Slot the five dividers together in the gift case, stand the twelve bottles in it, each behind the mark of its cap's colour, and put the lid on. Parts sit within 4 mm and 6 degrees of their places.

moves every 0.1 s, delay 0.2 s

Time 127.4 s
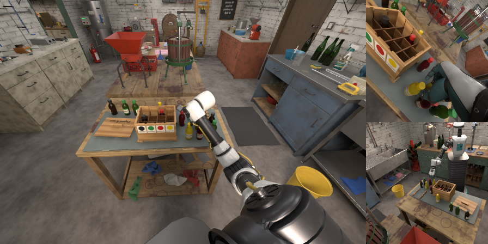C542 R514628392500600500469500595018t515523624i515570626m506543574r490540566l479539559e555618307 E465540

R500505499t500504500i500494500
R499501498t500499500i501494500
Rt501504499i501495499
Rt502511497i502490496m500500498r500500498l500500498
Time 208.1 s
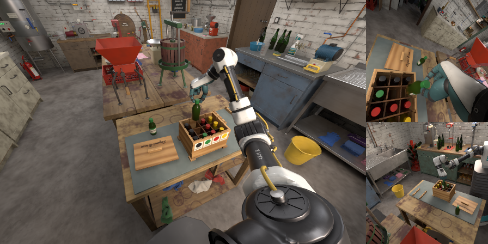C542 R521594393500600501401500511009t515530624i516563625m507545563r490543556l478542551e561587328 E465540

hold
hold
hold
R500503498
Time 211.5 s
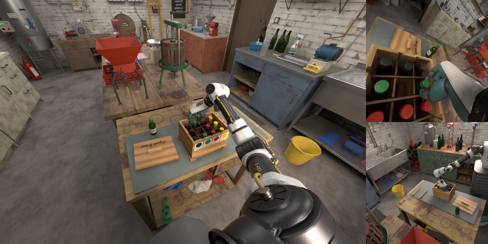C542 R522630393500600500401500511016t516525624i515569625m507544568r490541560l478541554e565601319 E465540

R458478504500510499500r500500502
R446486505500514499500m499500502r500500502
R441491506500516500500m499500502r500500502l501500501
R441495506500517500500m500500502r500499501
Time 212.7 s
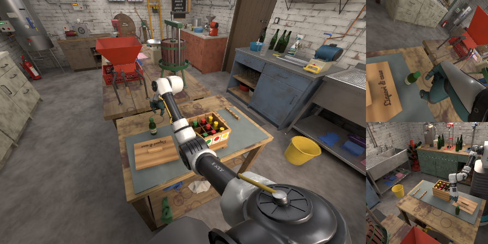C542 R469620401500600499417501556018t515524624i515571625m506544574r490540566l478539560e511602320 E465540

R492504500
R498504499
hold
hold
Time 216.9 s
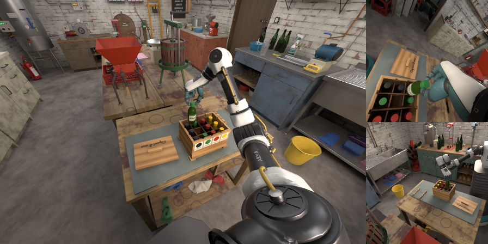C542 R517593384500600501400500495009t515529624i515562625m507545563r490543556l478541551e560589327 E465540

R515501494
R507503496500499500500
R502504497
hold
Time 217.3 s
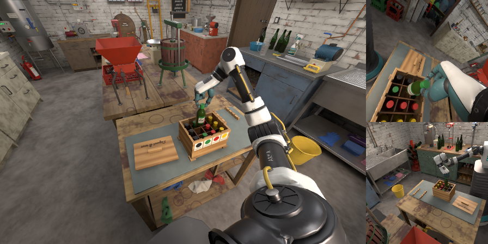C542 R526593381500600500401500486009t515529624i515562625m507545563r490543556l478541551e572585324 E465540

hold
hold
hold
hold
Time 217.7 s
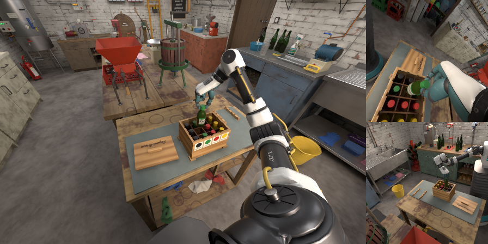C542 R527595381500600500401500485009t515529624i515562625m507545563r490543556l478541551e573585323 E465540

R500503500
R500510500500499500500
R499520500
R499525499
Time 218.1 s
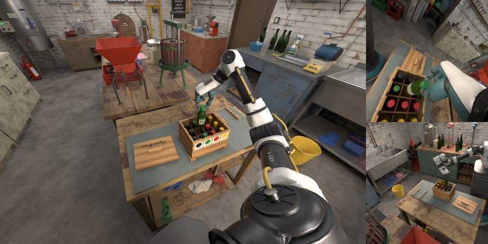C542 R527596381500600500401500485009t515529624i515562625m507545563r490543556l478541551e573585323 E465540

R500526498
R500524498
R500526498
R500530498
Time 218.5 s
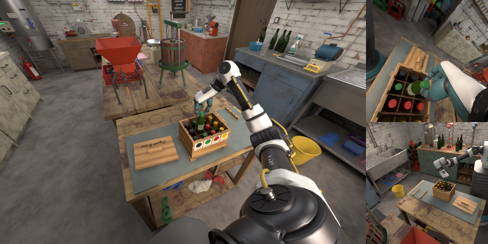C542 R527607381500600500401500485009t515529624i515562625m507545563r490543556l478541551e575589320 E465540

R500535499
R499537499
R499533498
R500526498
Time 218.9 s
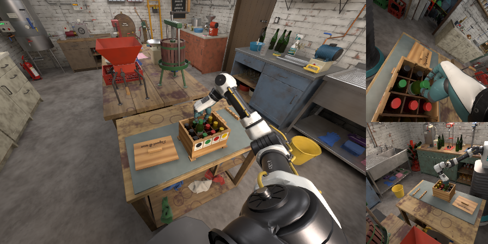C542 R527620382500600500401500485009t515529624i515562625m507545563r490543556l478541551e576593317 E465540

R500517498
R499510498
R500504498
R500500499
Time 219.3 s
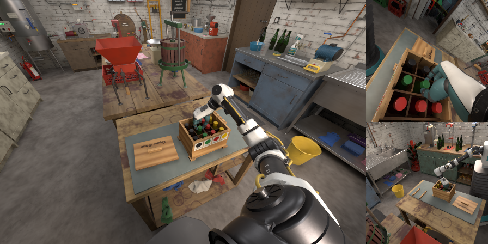C542 R527631381500600500401500485009t515529624i515562625m507545563r490543556l478541551e575598315 E465540

hold
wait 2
R500499498t501508498i501492498
Rt500499500i500499500
Rt500498500i500502500
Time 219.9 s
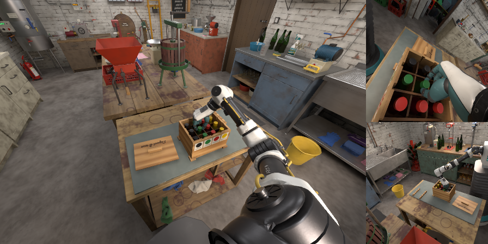C542 R527632382500600500401500485010t515529624i515562625m507545563r490543556l478541551e574599315 E465540

Rt500496500i500504500
Rt500496500
Rt500498500
Ri500501500
hold
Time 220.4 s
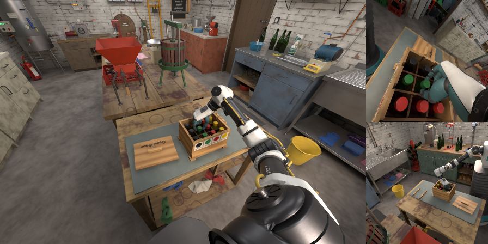C542 R527632382500600500401500485016t515525624i515567626m507545563r490543556l478541551e575599315 E465540

R499495499
R499491499
R500483499m500500502r500499501l500499501
R500475498i500501500m500499505r500499502l500499504
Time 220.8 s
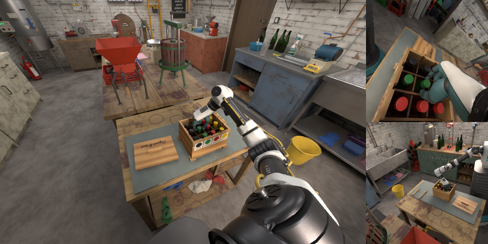C542 R527632382500600500401500485017t515525624i515568626m507545563r490543556l478541551e574598315 E465540

R500470498t500499500i500502500m500500506r500498506l500499503
R499470499i500502500m500499504r500499504l501499506
R500475499m500500502r500499507
R499482499m500500502l501499504
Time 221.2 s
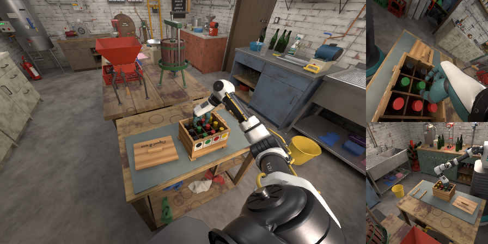C542 R527625381500600500401500485017t515525624i515568626m507544566r490542558l478540554e576595316 E465540

R499489498r500499503
Rm499500502r500500501
Rm499500502r500500501
Rm500500502
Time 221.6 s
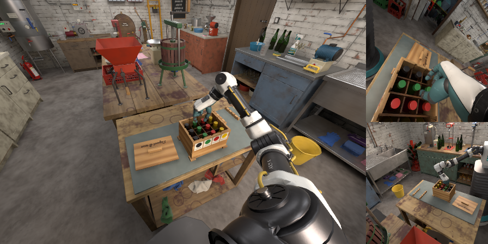C542 R527616382500600500401500485018t515524624i515570626m507544570r490540565l479539559e576593318 E465540

Rm500500502
hold
Rt500496501i500505501m500500505
Rt500485502i500516502m499502520
R500498499t500475501i503526500m498522542
Rt501472498i507527497m499554545
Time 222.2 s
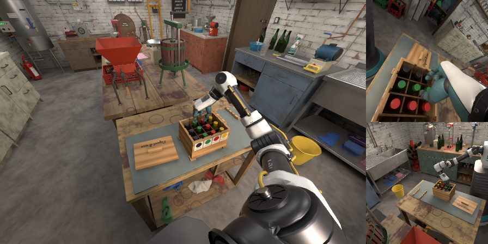C542 R527616381500600500401500485020t515523624i515572626m506544574r490540566l479539559e576592318 E465540

Rt500478497i505517497m501553529
Ri505509498m502536509
Ri503504499m501518500
Ri502502500
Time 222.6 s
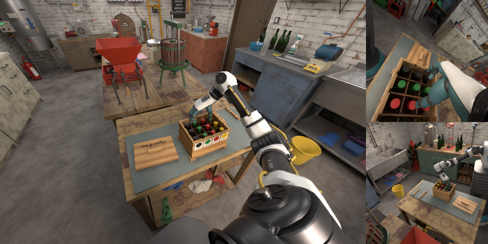C542 R527616382500600500401500485078t515496625i520600625m504579623r490540566l479539559e576592318 E465540

hold
hold
B498498504
B495495511
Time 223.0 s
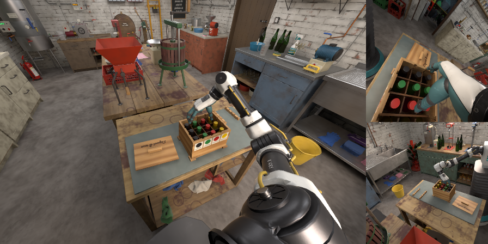C542 R527616382500600500401500485096t515488623i523606624m506606625r490540566l479539559e576592318 E465540

B492491519
B490488526
B487484533
B484481539
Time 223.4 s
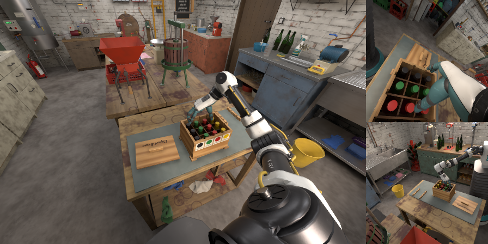C542 R527616382500600500401500485096t515488623i523606624m506607625r490540566l479539559e577592318 E465540

B481478546
B479476552
B477473556
B475470561
